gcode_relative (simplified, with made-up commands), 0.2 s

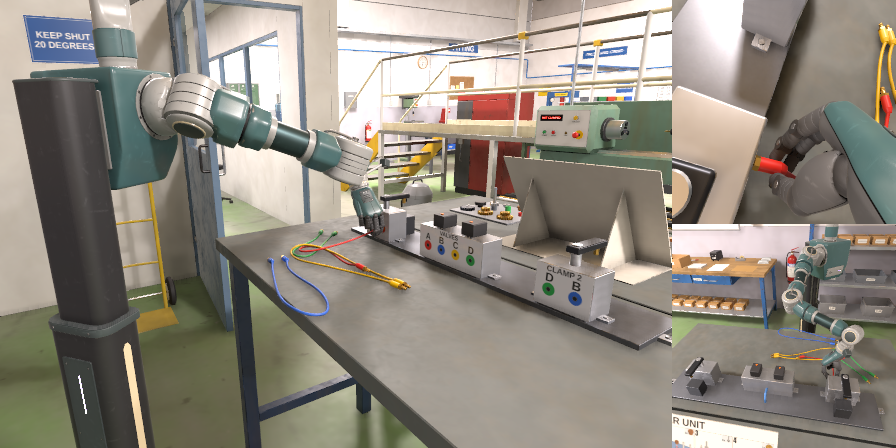R 586 -389 51, 37 5 -93, -71 -63 -32, 6, tips 14 38 123, 23 59 125, 6 58 124, -10 41 57, -22 41 51. Base. Camera -663 -705 415, 91 32 -26, 33 -95 -2

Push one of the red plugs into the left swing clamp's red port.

G91 G1 X2.4 Y1.7 Z-0.1 A0.0 B0.0 C0.0 S0.4
M100 (thumb) 0.9 2.0 -1.0
M100 (index) -0.3 -2.0 -0.9
M100 (middle) -0.5 -1.1 -1.1
